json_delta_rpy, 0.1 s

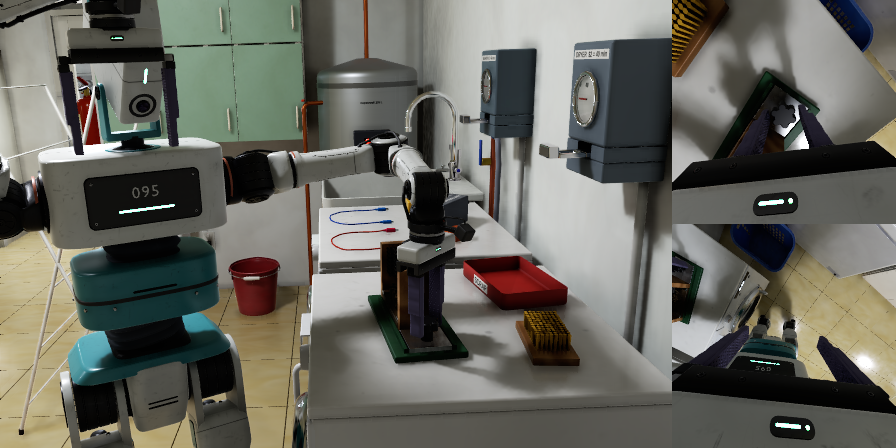R 302 -43 427, 0 0 -100, 0 -100 0, 128. L 414 437 56, 0 0 -100, 38 -92 0, 54. Base. Camera 1273 -183 533, -86 44 -26, 46 89 -3

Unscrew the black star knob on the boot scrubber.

{"left": {"grip": 0.11}}
